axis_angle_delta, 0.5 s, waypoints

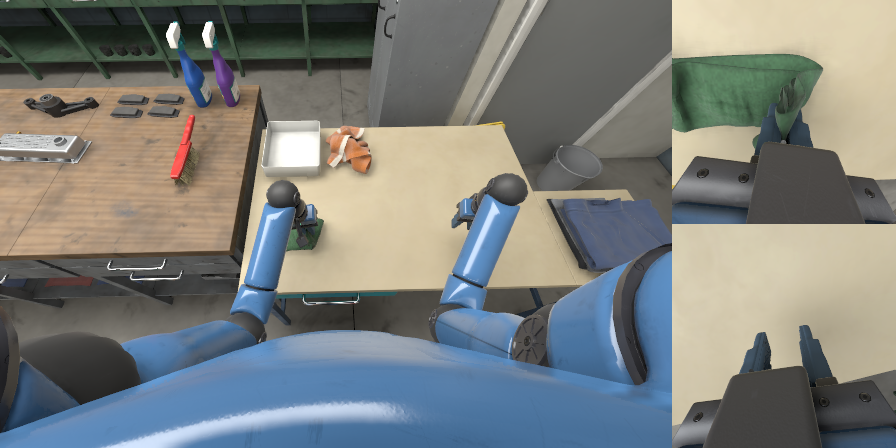R 454 -406 901, 17 -3 -99, -19 -98 0, 35. L 484 57 858, 9 -18 -98, 0 -98 18, 11. Base. Camera 95 -4 1596, 48 -3 -88, -6 -100 0

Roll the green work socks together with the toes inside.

right position: 0.0 0.0 0.0
left position: -0.2 -2.1 -0.4; rotation: -0.99 0.07 -0.15 15.5; gripper: 0.6
base: 0.0 0.0 0.0
